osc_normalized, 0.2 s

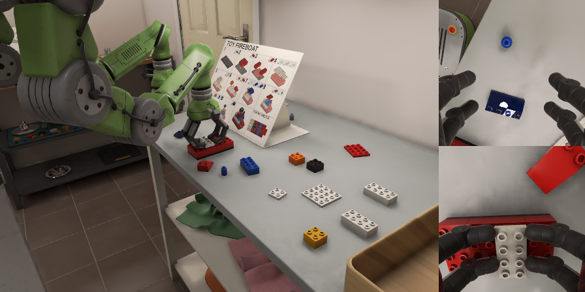R 464 -44 28, 1 0 -100, -97 26 -1, 26, tips 18 -22 129, 18 20 129, -18 21 129, -18 -21 129. L 499 183 76, 0 0 -100, 95 31 0, 78, tips 19 47 146, 18 -47 147, -18 -47 146, -18 47 147. Base. Camera -127 -745 469, 61 66 -44, 71 -70 -7

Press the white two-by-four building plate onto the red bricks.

[-0.002, 0.005, -0.004, 0.000, 0.000, 0.000, 0.83, 0.000, 0.000, 0.000, 0.000, 0.000, 0.000, 0.000, 0.000, 0.000, 0.000, 0.000, 0.000, 0.000, 0.000, 0.000, 0.000, 0.000, 0.000, -0.23, 0.000, 0.000, 0.000, 0.000, 0.000, 0.000, 0.000, 0.000, 0.000, 0.000, 0.000, 0.000, 0.000, 0.000, 0.000]
